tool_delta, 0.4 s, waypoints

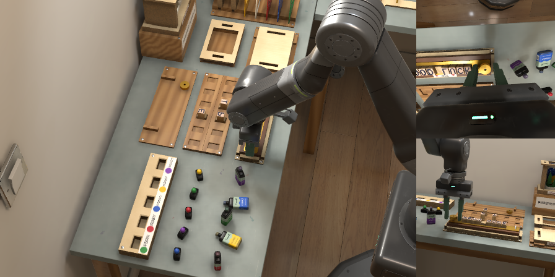R 80 1393 962, 0 100 0, -19 0 -98, 33. Camera 1432, -1 82 58, 100 2 0

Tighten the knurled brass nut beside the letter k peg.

R500499499500500431498
